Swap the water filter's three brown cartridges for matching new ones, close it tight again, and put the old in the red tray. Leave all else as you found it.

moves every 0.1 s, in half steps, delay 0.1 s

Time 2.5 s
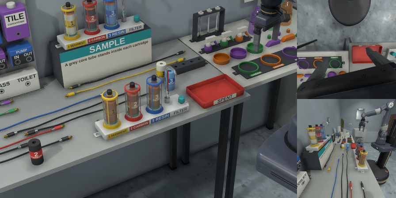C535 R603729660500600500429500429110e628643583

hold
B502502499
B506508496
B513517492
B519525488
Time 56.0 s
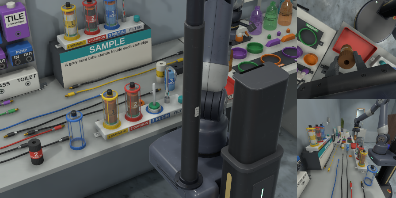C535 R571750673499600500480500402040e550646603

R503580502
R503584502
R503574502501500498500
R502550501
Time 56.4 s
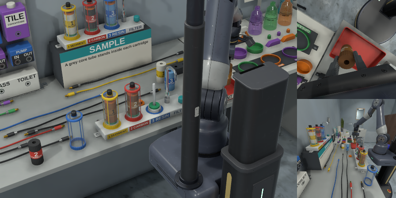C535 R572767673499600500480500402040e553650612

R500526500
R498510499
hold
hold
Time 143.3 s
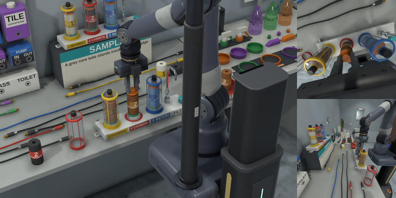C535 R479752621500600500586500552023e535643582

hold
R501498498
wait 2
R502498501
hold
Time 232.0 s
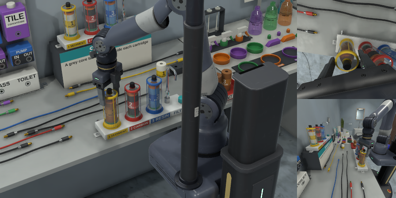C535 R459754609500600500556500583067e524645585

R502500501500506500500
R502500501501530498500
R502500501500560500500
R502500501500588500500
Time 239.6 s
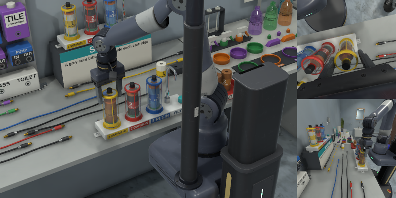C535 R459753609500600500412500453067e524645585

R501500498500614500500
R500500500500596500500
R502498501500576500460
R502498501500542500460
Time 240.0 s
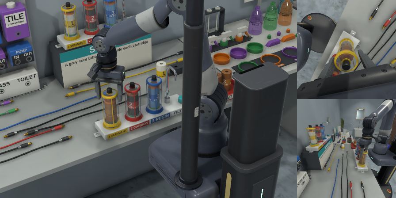C535 R459753609500600500404500529067e524645585

R502500501500512500460
R502500501502502501460
R502500501502494501490
R500500500500470500490
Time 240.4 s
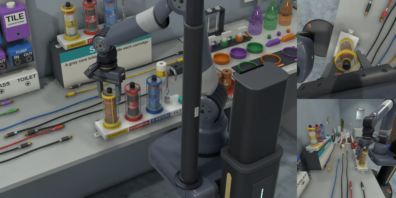C535 R459753609500600500409500540057e524645585

R500498500500440500490
R502498501500412500500
R502498501500392500500
R500496500500384500500
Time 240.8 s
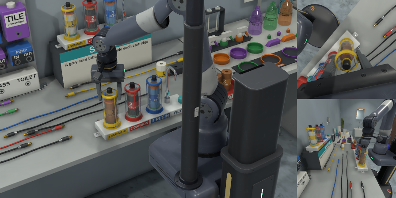C535 R459753609500600500401500490057e524645585

R500496500500382500500
R500496500500382500500
R500496500500384500500
R500496500500382500500
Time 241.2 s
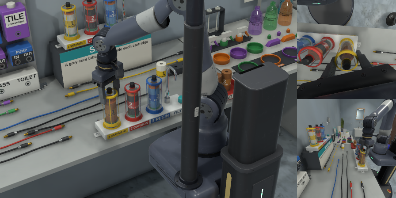C535 R459753609500600500445500416057e524645584

R500496500500382500500
R500496500500384500500
R500496500500382500500
R500496500500384500500
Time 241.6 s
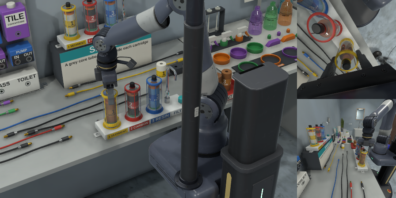C535 R459753609500600500531500405057e524645584

R500496500500382500500
R500496500500382500500
R500496500501382498500
R500496500501384498500
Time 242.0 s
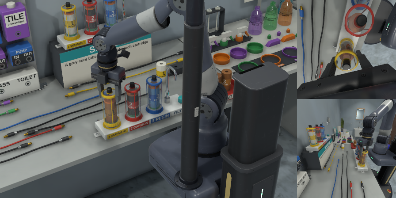C535 R459753609500600500593500464057e524645584

R500496500501382498500
R500496500501382498500
R501496498501388498500
R501496498500404500500
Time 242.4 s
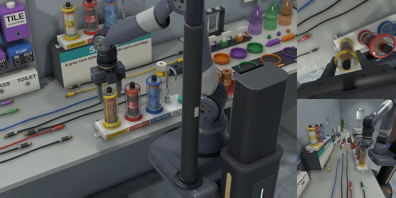C535 R459753609500600500587500550057e524645584

R500496500502424501500
R502498501500458500500
R502498501500486500500
hold
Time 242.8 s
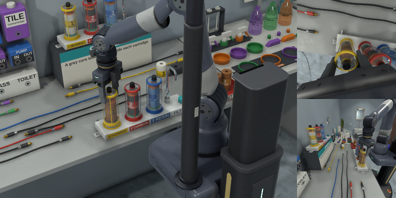C535 R459752609500600500555500583057e525645584

hold
R503484499
R503464499
R502444501
R502426501
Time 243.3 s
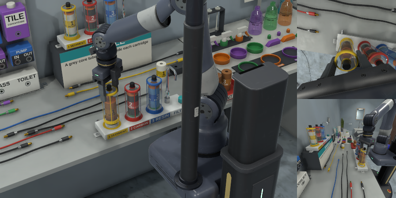C535 R459749609500600500555500583057e527644583

R502400501
R501384498
R491388492
R476404482500496500500
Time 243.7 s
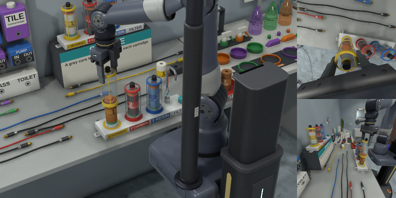C535 R459728609500600500555500583057e535643580

R453452466500492500500
R434504452500490500500
R421544446500490500500
R419568445499490502500
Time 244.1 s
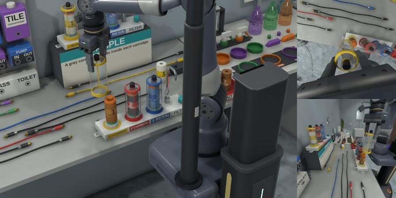C535 R449717602500600501551499586057e531643580

R427588450499490502500
R439600457499490502500
R460608470
R476610482499496502500
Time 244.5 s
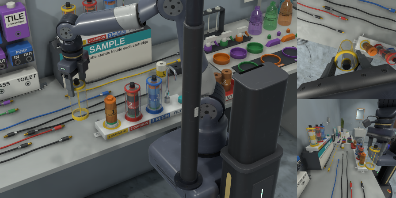C535 R433735590500600501544500590057e513647581

R491588492
R499556497
R502526501
hold
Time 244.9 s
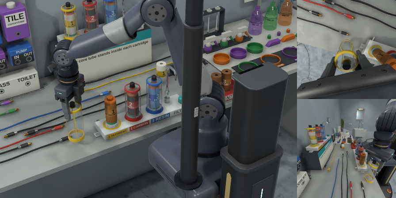C535 R429754588500600500543500590057e503651581

hold
hold
R503506499
R503516499
R504524500
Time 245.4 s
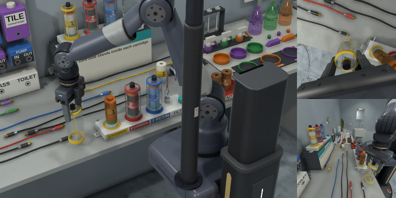C535 R429756588499600500543500590057e502652581

R504528500501500498500
R502524501
R502516501
hold
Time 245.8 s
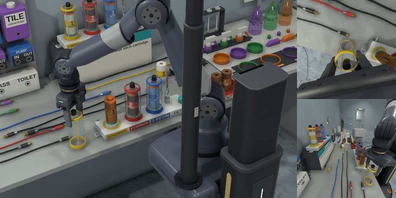C535 R430762588500600501543499590057e499653581

hold
hold
R503500499500500500517
hold
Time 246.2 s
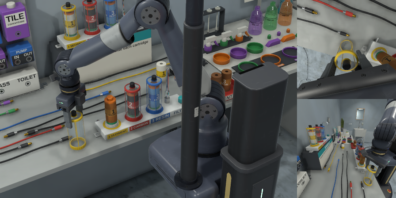C535 R430762588500600500543500590057e499654582

hold
hold
hold
hold
R502492501
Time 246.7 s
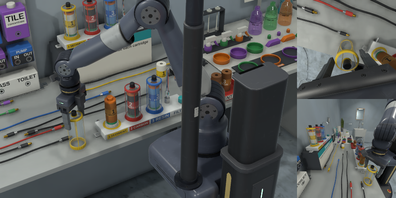C535 R430762588500600500543500590074e499654581

R502478501
R505454503
R510428506500504500500
R526422519500510500490
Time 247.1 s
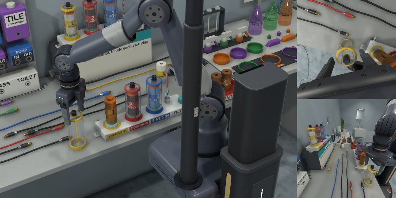C535 R430755588500600500543500590074e502652581

R547432534500516500500
R567458547500522500483
R581486555500528500500
R583506559500530500488
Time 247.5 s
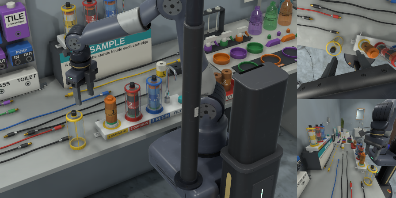C535 R441743596500600500555500583052e515647582

R580514557498528499500
R566514546500522500496
R545508530501514498500
R525504516501508498500
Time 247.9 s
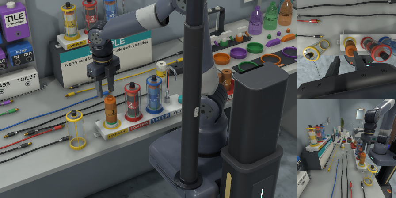C535 R457746607499600500570501571040e526644583

R510502506
R503500502
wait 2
R502512501
R502526501
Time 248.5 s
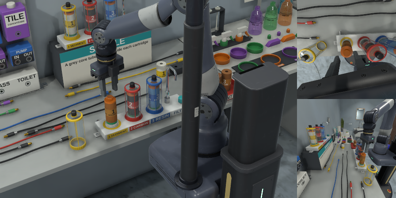C535 R459746609500600500572500570040e528644583

R502532501
R500528500
R500516500
hold
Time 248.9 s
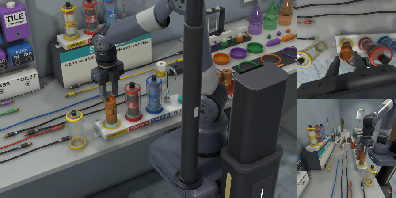C535 R459752609500600500572500570040e524645584

hold
R503498499500500500460
hold
hold
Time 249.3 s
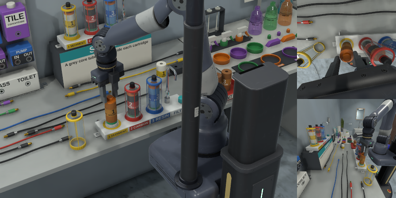C535 R459753609500600500572500570036e524645584

hold
hold
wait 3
R502498501
R502496501
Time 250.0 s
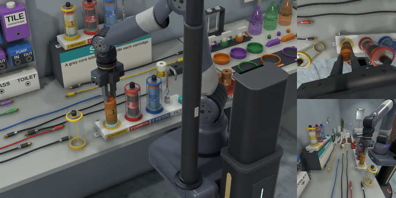C535 R459753609500600500572500570022e524645584

hold
hold
R502498501
hold
hold
R502498501
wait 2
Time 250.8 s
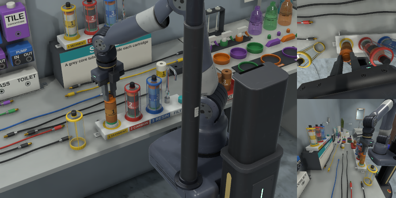C535 R459752609500600500572500570022e524645584

R501498498
hold
R502498501
hold
R502498501
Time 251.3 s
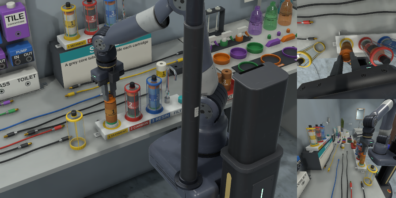C535 R459752609500600500572500570022e524645584

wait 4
R502498501
hold
hold
R503498499
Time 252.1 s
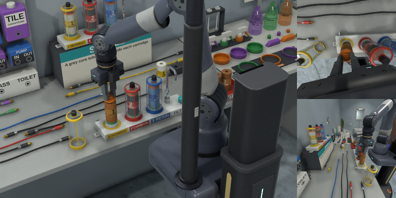C535 R459752609500600500572500570022e525645584

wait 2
R500498500
hold
R502498501
hold
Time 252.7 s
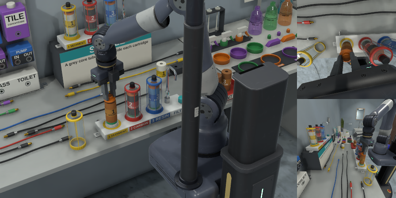C535 R459752609500600500572500570022e525645584

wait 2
R503498499
hold
R502498501
hold
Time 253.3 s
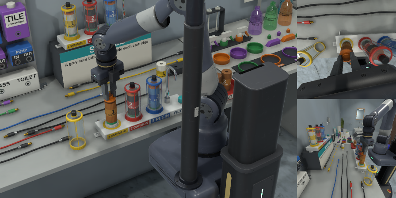C535 R459751609500600500572500570022e525644584

R502498501
hold
hold
hold
R500498500
